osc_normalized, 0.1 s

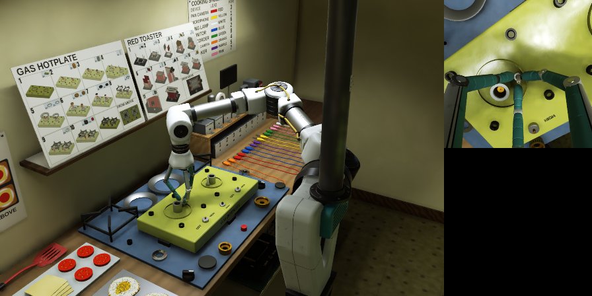R 562 -201 103, 5 -5 -100, -89 -46 -2, 15, tips 0 -14 199, 12 7 199, -12 7 199. Base. Camera -216 776 914, 48 -76 -44, -85 -53 -1

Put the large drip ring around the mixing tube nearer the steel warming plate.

[0.025, -0.019, 0.077, 0.005, -0.008, -0.014, 0.66, 0.000, -0.037, 0.000, 0.034, 0.019, 0.000, -0.031, 0.018, 0.000, 0.000, 0.000, 0.000]
